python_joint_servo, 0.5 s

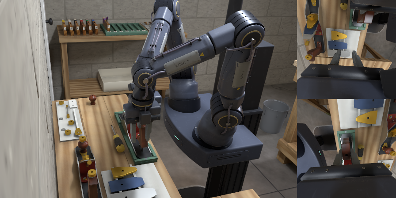R joints -52 44 -2 89 -12 64 -33, 351 124 1006, -1 -1 -100, 100 1 -1, 24. L joints -20 11 -19 106 -18 65 -80, 402 250 1040, 0 0 -100, -100 0 0, 37. Torso joints 527. Base. Camera 651 1018 1612, -29 -83 -47, -95 30 6
right.servo_j([-0.916, 0.765, -0.042, 1.558, -0.208, 1.111, -0.574])
right.gripper.move(0.024)
left.servo_j([-0.344, 0.197, -0.329, 1.852, -0.319, 1.133, -1.405])
left.gripper.move(0.037)
torso.move(0.527)
base.move(0.000, 0.000, 0.000)

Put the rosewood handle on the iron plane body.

right.servo_j([-0.900, 0.816, -0.046, 1.607, -0.222, 1.008, -0.565])
right.gripper.move(0.000)
